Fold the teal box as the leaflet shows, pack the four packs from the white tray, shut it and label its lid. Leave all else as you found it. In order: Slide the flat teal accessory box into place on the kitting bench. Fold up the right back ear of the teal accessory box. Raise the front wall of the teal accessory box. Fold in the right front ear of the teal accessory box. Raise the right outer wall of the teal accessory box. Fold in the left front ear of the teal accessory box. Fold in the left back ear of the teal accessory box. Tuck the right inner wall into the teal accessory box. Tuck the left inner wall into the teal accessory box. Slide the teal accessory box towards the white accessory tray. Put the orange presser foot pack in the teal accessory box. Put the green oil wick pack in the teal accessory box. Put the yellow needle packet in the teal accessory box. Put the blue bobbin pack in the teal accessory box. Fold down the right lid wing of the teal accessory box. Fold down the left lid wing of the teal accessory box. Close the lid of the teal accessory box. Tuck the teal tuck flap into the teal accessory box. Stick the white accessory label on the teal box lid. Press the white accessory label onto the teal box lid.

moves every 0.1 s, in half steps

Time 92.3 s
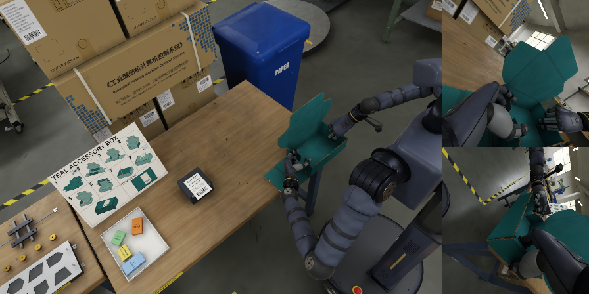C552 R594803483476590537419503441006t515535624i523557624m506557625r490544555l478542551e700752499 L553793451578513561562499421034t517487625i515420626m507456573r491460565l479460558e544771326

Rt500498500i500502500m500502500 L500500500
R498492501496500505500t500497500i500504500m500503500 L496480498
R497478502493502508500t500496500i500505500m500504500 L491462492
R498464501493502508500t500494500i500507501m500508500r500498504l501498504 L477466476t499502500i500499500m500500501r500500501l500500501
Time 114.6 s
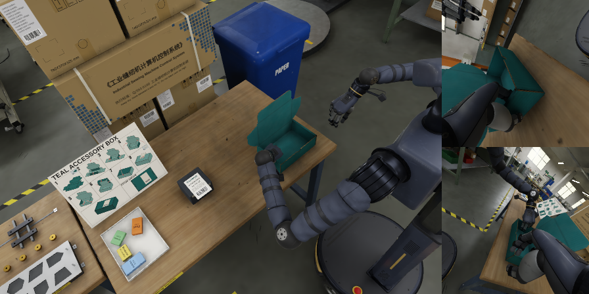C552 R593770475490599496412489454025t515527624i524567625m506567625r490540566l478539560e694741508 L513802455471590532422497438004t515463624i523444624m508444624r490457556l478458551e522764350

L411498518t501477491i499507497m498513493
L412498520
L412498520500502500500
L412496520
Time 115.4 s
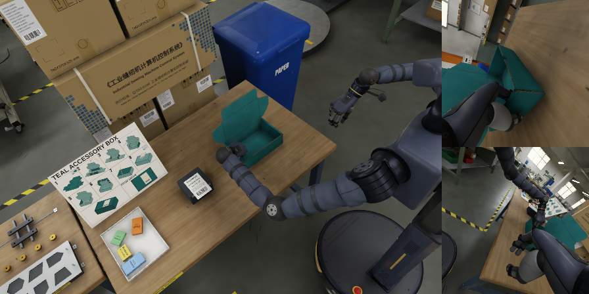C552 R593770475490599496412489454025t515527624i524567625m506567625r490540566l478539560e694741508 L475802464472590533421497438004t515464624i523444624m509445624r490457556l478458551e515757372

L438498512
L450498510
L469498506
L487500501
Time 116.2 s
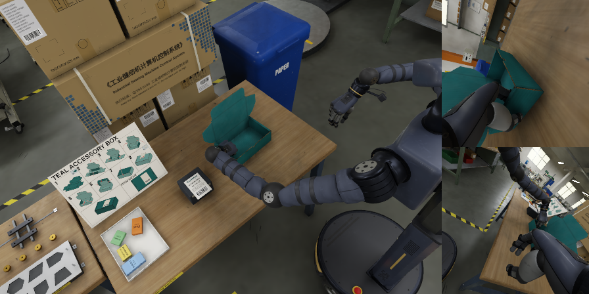C552 R593770475490599496412489454025t515527624i524567625m506567625r490540566l478539560e694741508 L466801465471590532421497438004t516463624i524443624m506445624r490457555l478458551e513752382

Lt500501500i500501499m502501499
Lt499502500i500500499m502498500
Lt499503500i500498500m502497500
Lt499503500i500497500m502496500
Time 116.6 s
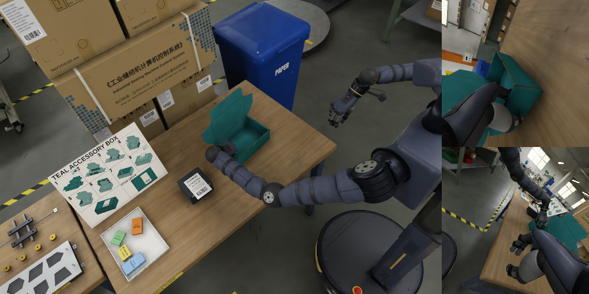C552 R593770474490599496412489454025t515527624i524567625m506567625r490540566l478539560e694741508 L466801465471590532421497438010t516467624i524441624m509442624r490457556l478458551e513752382

Lt499508500i500491501m501491501r500501502l500501501
Lt500508500i500491501m499490501r500504504l501503503
Lt500506500r500501505l501502506
Lm498496501r500501503l500500504
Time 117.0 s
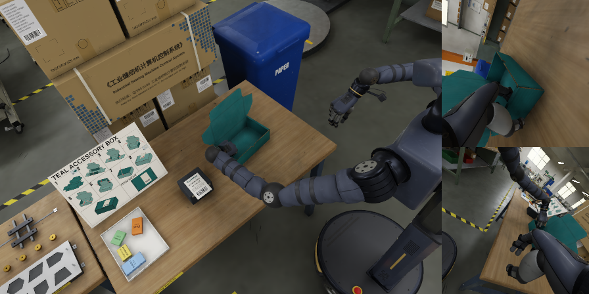C552 R593770475490599496412489454025t515527624i524567625m506567625r490540566l478539560e694741508 L466801465471590532421497438027t515475624i524432625m508432625r490459560l478460555e513752382

Lr500499505l500500503
Li500499500m499499500
Lm499500500l500500502
L500478500r500500502l501500502
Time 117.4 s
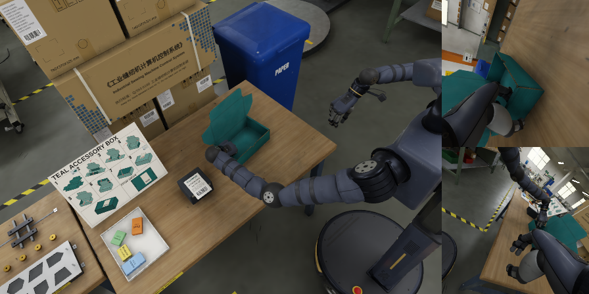C552 R593770475490599496412489454025t515527624i524567625m506567625r490540566l478539560e694741508 L466801465471590532421497438029t515475624i524431625m507431625r490459564l478460558e513752382

L502436499
L511412491502498499500r500501501
L528418480503496494500r500501501l500501501
L546442471504492486500
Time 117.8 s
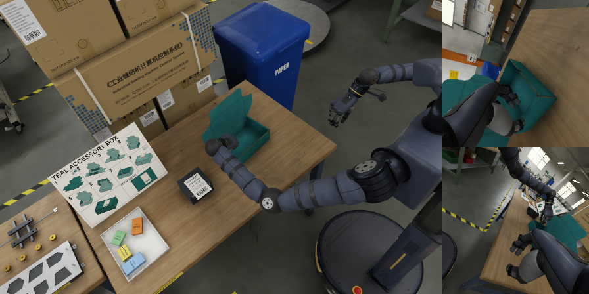C552 R593770475490599496412489454025t515527624i524567625m506567625r490540566l478539560e694741508 L470784463473590533423500436029t515475624i524431625m506431625r490460566l479461559e511750376

L562466471506486478500
L573484474507484473500
L577492474508482470500
L576492472508482470500e518522430
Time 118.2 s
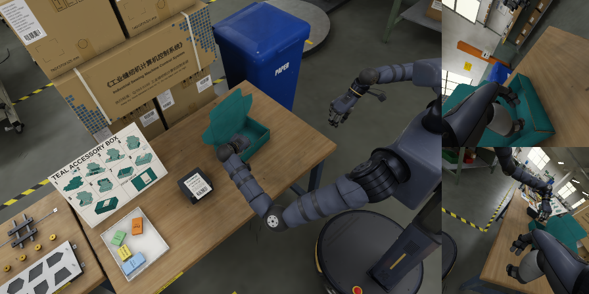C552 R593770475490599496412489454025t515527624i524567625m506567625r490540566l478539560e694741508 L487781457487592536434518428029t515475624i524431625m506431625r490460566l478461559e514755361

L575494473508482470500
L575494473508482470500
L576496472508482470500
L575498473509482472500
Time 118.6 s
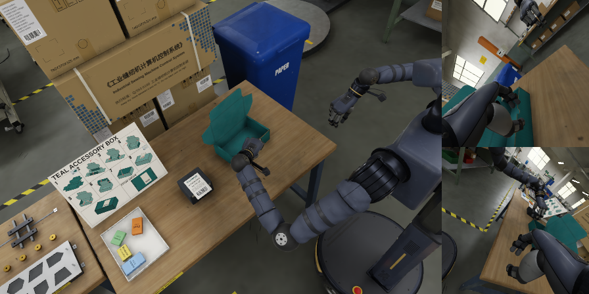C552 R593770475490599496412489454025t515527624i524567625m506567625r490540566l478539560e694741508 L504779451501591541450536421029t515475624i524431625m506431625r490460566l478461559e519759346

L576500472509482472500
L576502472506482471500
L576506472506484471500
L558506481506488478500
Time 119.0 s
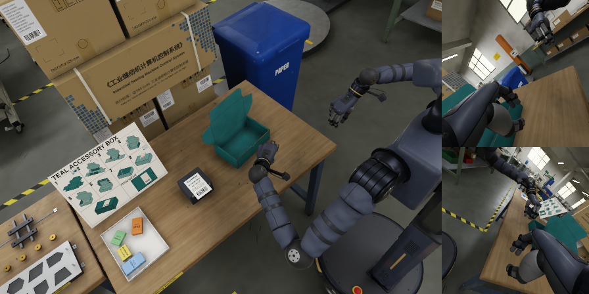C552 R593770474490599496412489453025t515527624i524567625m506567625r490540566l478539560e694741508 L521780446514587547470549418029t515475624i524431625m506431625r490460566l478461559e528763333

L527504491503494489500
hold
hold
L500500500500500500500
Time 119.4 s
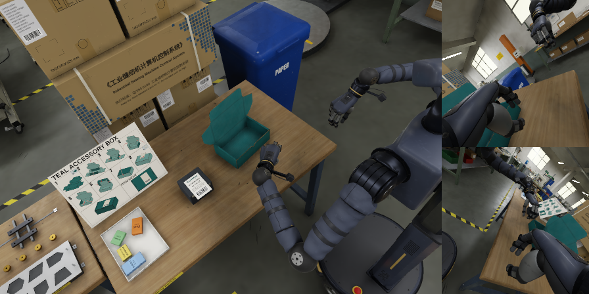C552 R593770475490599496412489454025t515527624i524567625m506567625r490540566l478539560e694741508 L522780446516586548472550418029t515475624i524431625m506431625r490460566l478461559e531764330

hold
hold
hold
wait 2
R500496496498498501500
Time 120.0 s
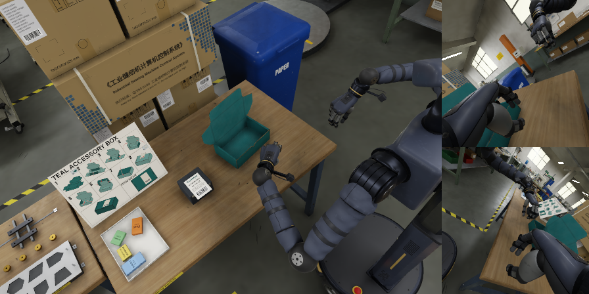C552 R593770475490599496412489454025t515527624i524567625m506567625r490540566l478539560e694741508 L522780445516586548472550418029t515475624i524431625m506431625r490460566l478461559e531764330

R499492489496494505500e503494501
R498486485493490508500e507494500
R499482482492490509500e507496500
R497478479489488513500e506498499
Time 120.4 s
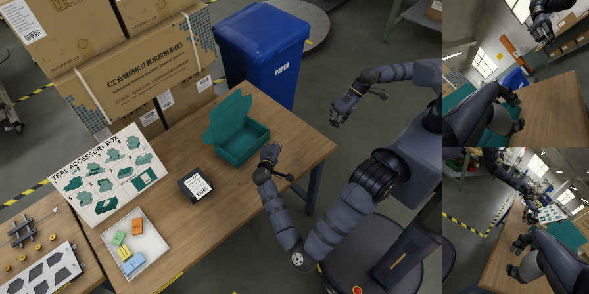C552 R593767471486599491416483449025t515527624i524567625m506567625r490540566l478539560e694740508 L522780445516586548472550418029t515475624i524431625m506431625r490460566l478461559e531764330

R496472477487486517500e511496499
R495466475486484520500e509496500
R495458475485484522500e509496500 L500500500
R493450476483486526500e511496499
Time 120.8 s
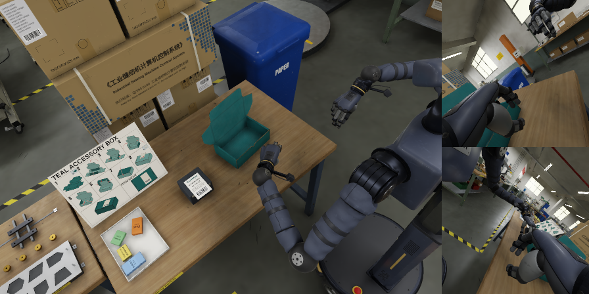C552 R591759465473594478426466442025t515527624i524567625m506567625r490540566l478539560e696739508 L522780445516586548472550418029t515475624i524431625m506431625r490460566l478461559e531764330

R492444477482488529500e511494499
R491438480481492531500e512494498
R490430487481496536500e516494496
R488426495480498537500e517494497
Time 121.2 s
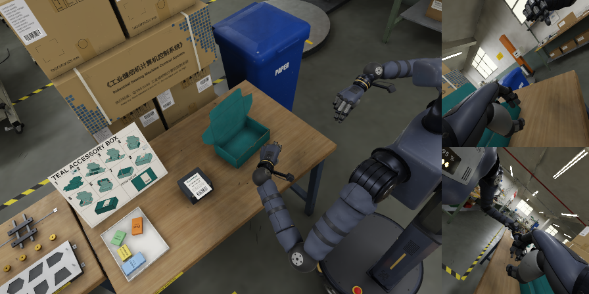C552 R589745461454581464441442444025t515527624i524567625m506567625r490540566l478539560e699737507 L522780445516586548472550418029t515475624i524431625m506431625r490460566l478461559e531763330

R487422505478504538500e514494497
R486422515480510537500e514494497
R484422525481516536500e516494496
R484424537483522535500e516492496
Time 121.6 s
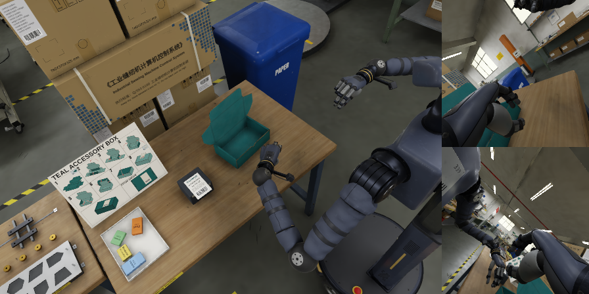C552 R585727463432559458457420458025t515527624i524567625m506567625r490540566l478539560e702735507 L522780445516586548472550418029t515475624i524431625m506431625r490460566l478461559e531763330

R486430547483526531500e516492496
R487438558484530525500e516492496
R488448567486536520500e518492495
R490460570486538512500e518494495
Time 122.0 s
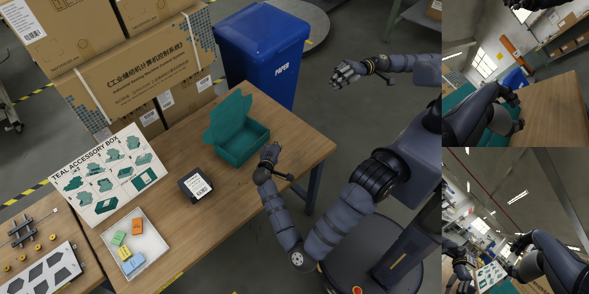C552 R581712476414540470466409477025t515527624i524567625m506567625r490540566l478539560e706733506 L522780445516586548472550418029t515475624i524431625m506431625r490460566l478461559e531763330

R493472573489538504500e518494495
R498486573490538499500e518492495
R501498571492536493500
R505512566495532487500
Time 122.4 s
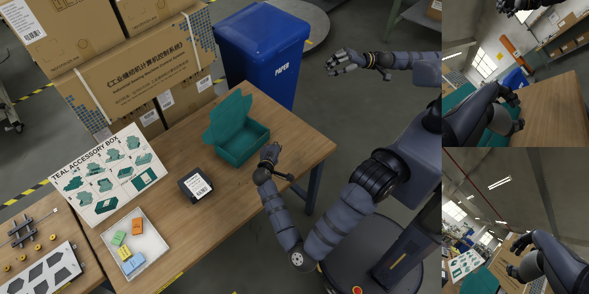C552 R580709493409540492461408494025t515527624i524567625m506567625r490540566l478539560e710731505 L522780445516586548472550418029t515475624i524431625m506431625r490460566l478461559e531764330

R508520558496528481500e515492494
R512530549496524477500e512496493
R515538538496518472500e515492494
R519540529498514471500e515490494
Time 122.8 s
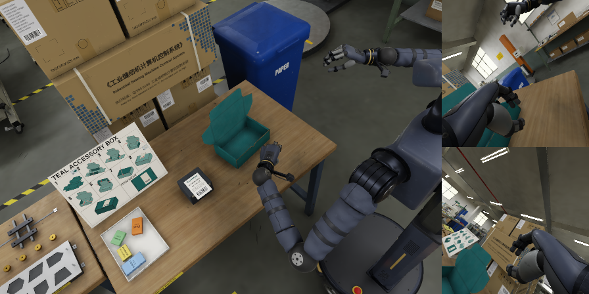C552 R582716505416554506446416505025t515527624i524567625m506567625r490540566l478539560e713729503 L522780445516586548472550418029t515475624i524431625m506431625r490460566l478461559e531763330

R520540519498510471500e513492495
R521540509498504471500e509494495
R523538501498498471500e509492495
R525536495499496473500e509490495
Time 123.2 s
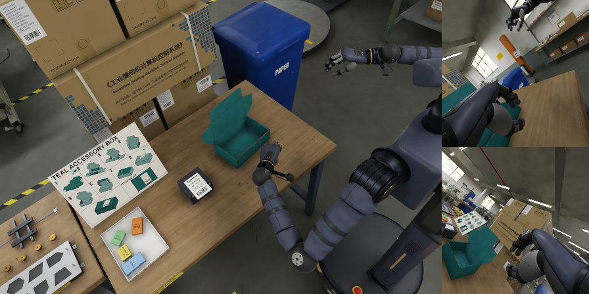C552 R588725507430571508429430508025t515527624i524567625m506567625r490540566l478539560e716727502 L522780445516586548472550418029t515475624i524431625m506431625r490460566l478461559e531763330

R525532491500494475500e507492496
R522526485500490479500e507494496
R521524484499490482500e507494496
R519520485498490485500e505494497
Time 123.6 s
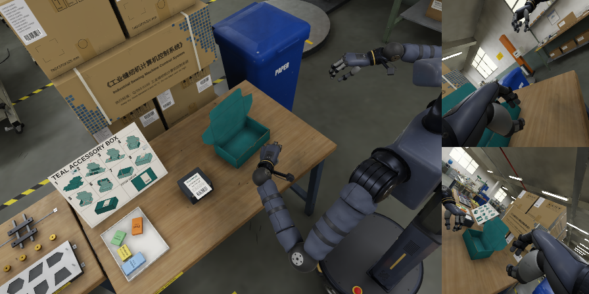C552 R593732504442581504419442504025t515527624i524567625m506567625r490540566l478539560e718726501 L522780445516586548472550418029t515475624i524431625m506431625r490460566l478461559e531763330

R517514486498490488500e503496498
R514510488499490489500
R510508490500492491500
R508506493
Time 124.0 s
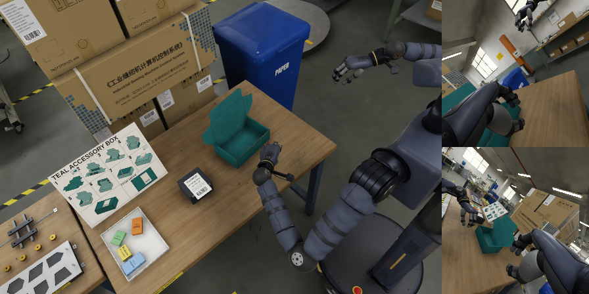C552 R596735501449586499414449498025t515527624i524567625m506567625r490540566l478539560e719725501 L522780445516586548472550418029t515475624i524431625m506431625r490460566l478461559e531764330

R504502495499498498500
R503500498499498498500
R500500500
hold
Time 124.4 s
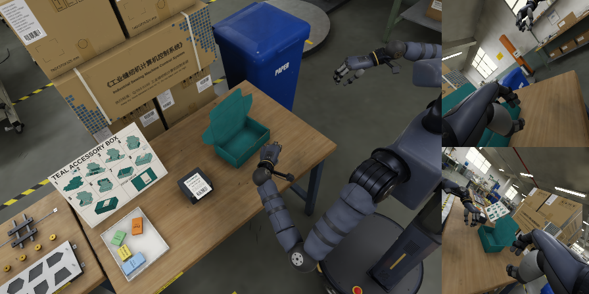C552 R597735501450587498413450497025t515527624i524567625m506567625r490540566l478539560e719725501 L522780445516586548472550418029t515475624i524431625m506431625r490460566l478461559e531764330

hold
R500498500
R500490500e502490499 L500490500e500488500
R500476500e502476499 L500474500e500472500
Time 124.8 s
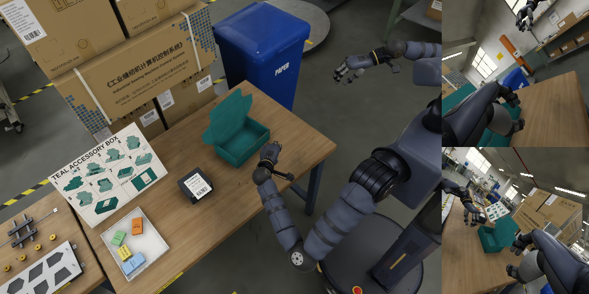C552 R597734501450587498413450497025t515527624i524567625m506567625r490540566l478539560e719724501 L522778445516586548472550418029t515475624i524431625m506431625r490460566l478461559e531763330

R502460499e502462499 L500460500e499460498
R502450499e498456501 L500450500e497456499
R500446500e498456501 L500446500e496454500
R500454500e498458501 L500454500e499456498
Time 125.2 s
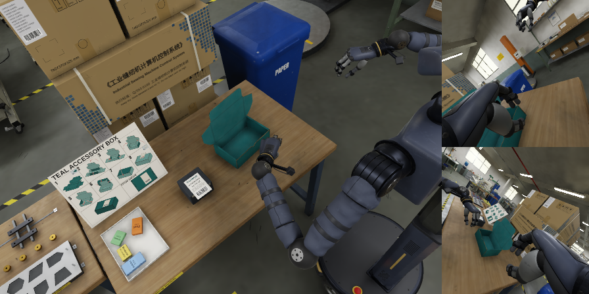C552 R597723501450587499413450497025t515527624i524567625m506567625r490540566l478539560e719715501 L522768445516586548472550418029t515475624i524431625m506431625r490460566l478461559e530753330

R500460500e500458500 L500460500e502458499
R500462500e502458499 L500462500e502460499
R500470500e502460499 L500470500e504464500
R500484500e503474498 L502484499e504478500
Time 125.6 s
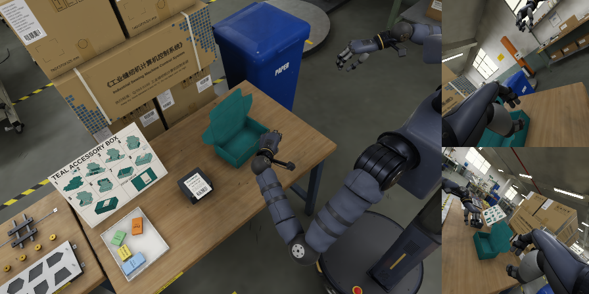C552 R597716501450587498413450497025t515527624i524567625m506567625r490540566l478539560e719706501 L522760445516586548472550418029t515475624i524431625m506431625r490460566l478461559e530744330

Le502492499
hold
L498500501
hold
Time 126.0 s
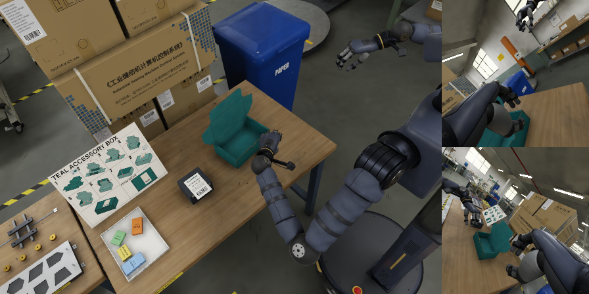C552 R597716501450587498413450497025t515527624i524567625m506567625r490540566l478539560e719705501 L522760446516586548472550418029t515475624i524431625m506431625r490460566l478461559e531744330

hold
B500500504
B500500511
B500500522
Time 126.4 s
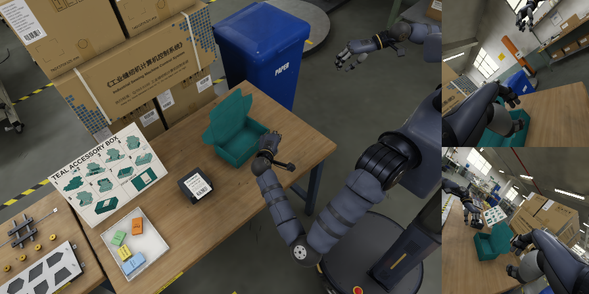C552 R595716500450587497414450496025t515527624i524567625m506567625r490540566l478539560e718705502 L521760443515586548474550418029t515475624i524431625m506431625r490460566l478461559e531744329

L499500498 B500500532
R496500498 B500500541
L498500497 B500500548
B500500556
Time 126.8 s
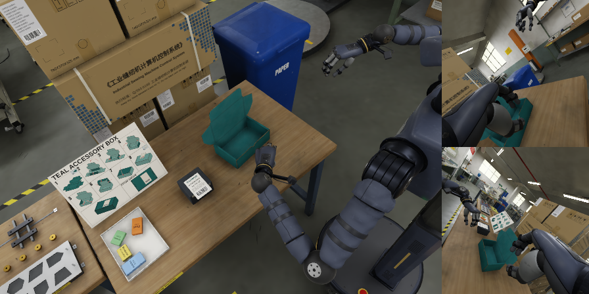C552 R580716493451587491415450484025t515527624i524567625m506567625r490540566l478539560e703705510 L515760427508586550485550415029t515475624i524431625m506431625r490460566l478461559e539743316

B500500562
B500500568
R499498498 B500500573
B500500577
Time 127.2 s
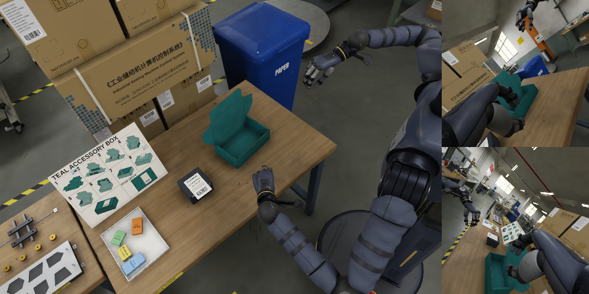C552 R559716478454587481420450467025t515527624i524567625m506567625r490540566l478539560e677705521 L509760400498586550503550414029t515475624i524431625m506431625r490460566l478461559e555743298

L501498497 B500500579
B500500581
B500500581
B500500580
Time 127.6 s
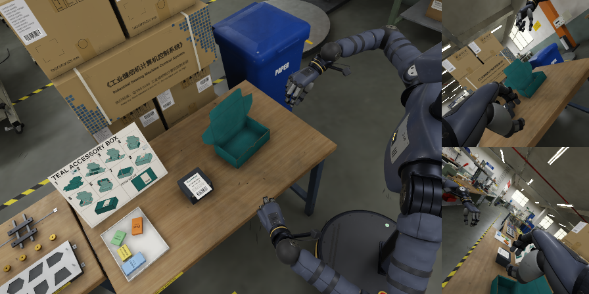C552 R538716456460587470430450448025t515527624i524567625m506567625r490540566l478539560e643705526 L509760368486586548524550417029t515475624i524431625m506431625r490460566l478461559e579743280

L500500500 B500500578
B500500574
B500500569
L501500502 B500500564
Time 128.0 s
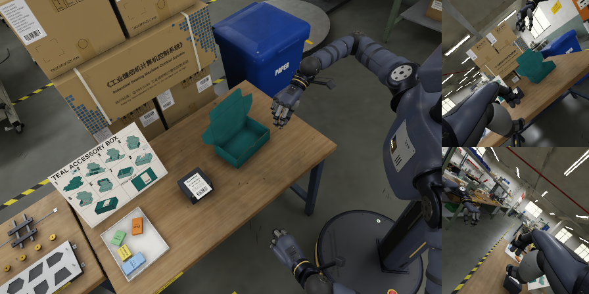C552 R525716432468587462443450434025t515527624i524567625m506567625r490540566l478539560e611705523 L516760340475586544542551424029t515475624i524431625m506431625r490460566l478461559e604743269

B500500558
B500500551
R501500502 B500500542
B500500533
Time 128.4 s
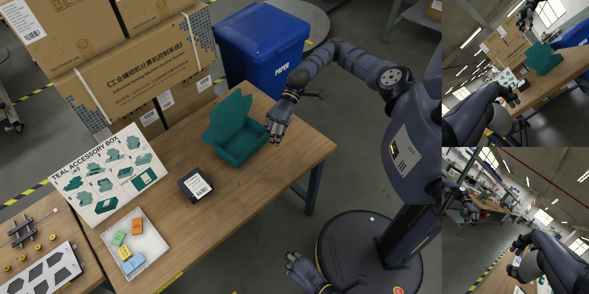C552 R520716415473587458454450427025t515527624i524567625m506567625r490540566l478539560e590705517 L524760322469586540552551431029t515475624i524431625m506431625r490460566l478461559e623743265

L499500503 B500500524
B500500515
R500500504 L499498503 B501500506
B507500500
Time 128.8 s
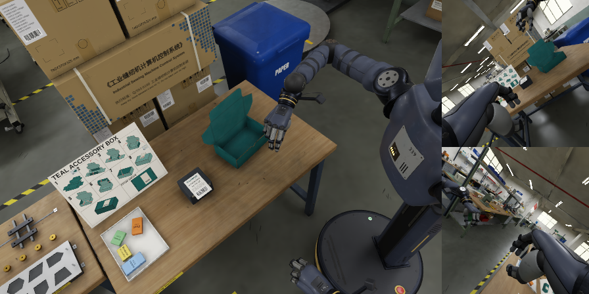C552 R519715411475587457456450425025t515527624i524567625m506567625r490540566l478539560e583705515 L526760318468586539555551433029t515475624i524431625m506431625r490460566l478461559e629744264

B518500499
B530500499
L490506499 B541500499
B550500499
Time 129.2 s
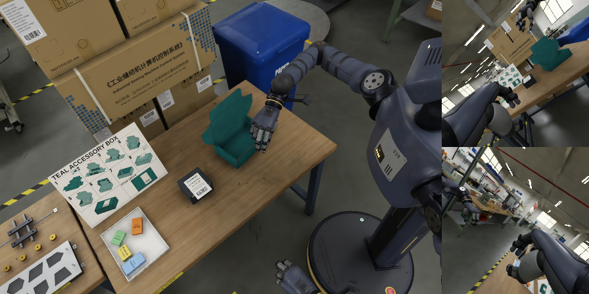C552 R505715410475587457456450425025t515527624i524567625m506567625r490540566l478539560e572705514 L512760317468586539555551433029t515475624i524431625m506431625r490460566l478461559e617743263

B557500499
B562500500
R500500500 B564500500
B564500500
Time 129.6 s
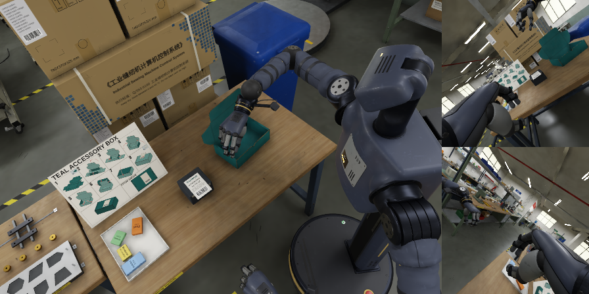C552 R477716408475587457456450425025t515527624i524567625m506567625r490540566l478539560e546705512 L485760315468586539555550433029t515475624i524431625m506431625r490460566l478461559e590744261

B562500499
B558500499
B551500500
B543500500
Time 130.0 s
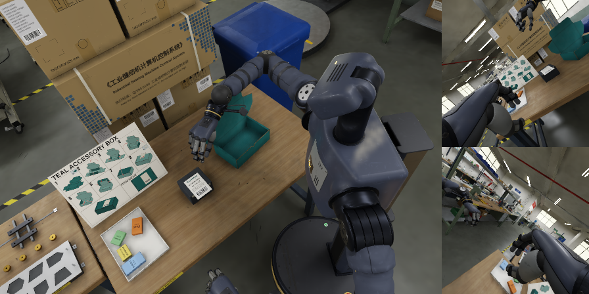C552 R453716406475587457456450425025t515527624i524567625m506567625r490540566l478539560e521705510 L460761314468586539555550433029t515475624i524431625m506431625r490460566l478461559e565744259

B533500500
B521500500
B509500500
B501500496
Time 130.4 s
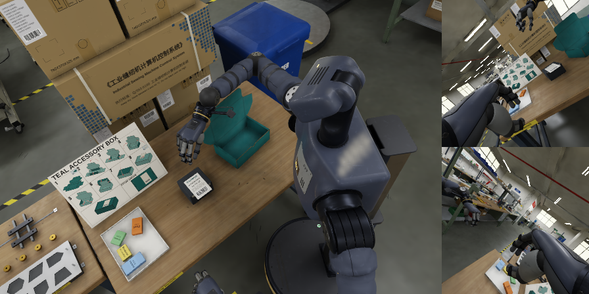C552 R445716406475587457456450425025t515527624i524567625m506567625r490540566l478539560e511705509 L452761313468586539555550433029t515475624i524431625m506431625r490460566l478461559e555744259

B499500488
B499500477
L497500502 B500500467
B500500459
